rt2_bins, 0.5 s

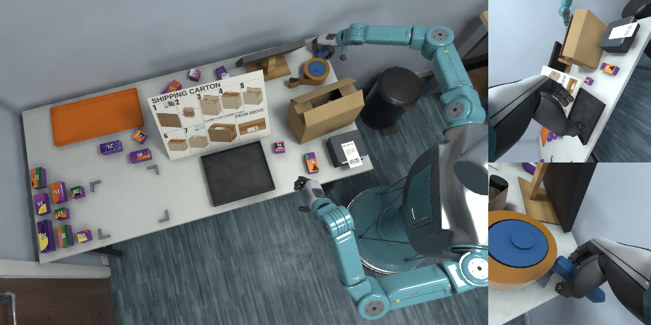R 511 -624 826, 0 0 -100, 89 -45 0, 42, tips 15 18 124, 21 75 125, 4 75 126. L 581 81 1073, 37 6 -93, -16 99 0, 48, tips 16 -15 124, 21 -78 126, 4 -78 125. Base. Camera 719 339 2226, 5 -29 -96, -99 -12 -1

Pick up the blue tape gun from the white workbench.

0 128 128 122 128 128 128 169 128 132 128 128 124 128 128 123 128 128 128 128 128 128 128 127 128 128 128 128 128 128 128 128 128 128 128 128
